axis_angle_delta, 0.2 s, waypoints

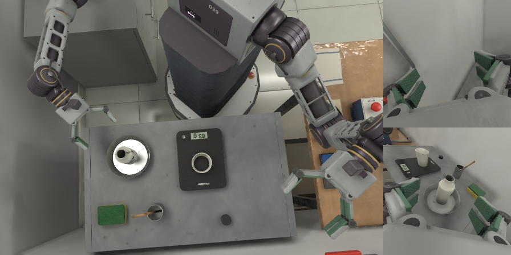R 609 -11 150, 7 88 -47, 100 -7 0, 112. L 419 539 428, 97 -8 -22, -8 -100 -1, 112. Camera 514 319 1071, -12 -13 -98, -65 76 -2

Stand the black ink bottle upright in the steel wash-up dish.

done
